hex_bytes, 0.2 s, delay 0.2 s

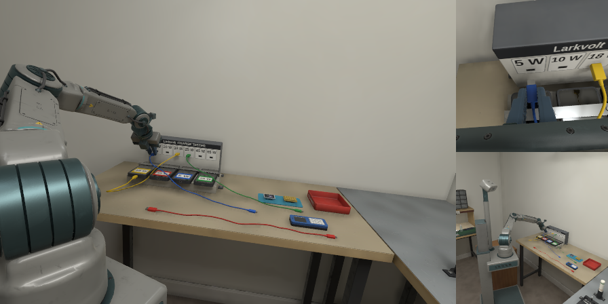R -313 295 1035, 7 76 64, 99 0 -10, 15. Base. Camera 401, 2 25 97, 100 -9 0

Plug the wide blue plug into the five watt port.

84D7F980A800800800FFF800800800
